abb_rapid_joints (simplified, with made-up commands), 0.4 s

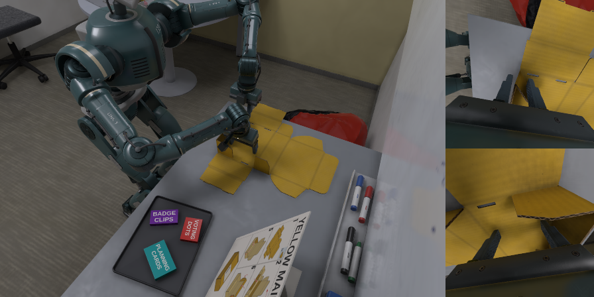R joints 65 20 -67 84 77 -82 -33, 502 -9 767, 0 36 -93, -100 1 0, 84. L joints 107 32 -118 105 100 -69 -24, 438 128 792, 0 0 -100, 100 -2 0, 30. Torso joints 258. Base. Camera 773 -712 1531, -31 62 -72, 88 47 3
T_ROB_R: MoveAbsJ [65.4,20.5,-67.2,83.8,76.6,-82.5,-32.7], v10, fine, tool0;
T_ROB_R: g_MoveTo 84.0;
T_ROB_L: MoveAbsJ [107.5,32.1,-118.3,105.1,100.0,-68.5,-23.5], v10, fine, tool0;
T_ROB_L: g_MoveTo 29.9;
Set_torso [258.1];
Set_base [0.0,0.0,0.0];

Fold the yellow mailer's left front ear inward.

T_ROB_R: MoveAbsJ [64.5,20.2,-68.1,83.1,75.6,-81.5,-33.0], v20, fine, tool0;
T_ROB_R: g_MoveTo 83.8;
T_ROB_L: MoveAbsJ [107.4,29.0,-118.5,103.2,101.2,-67.6,-22.8], v50, fine, tool0;
T_ROB_L: g_MoveTo 0.0;
Set_torso [257.0];
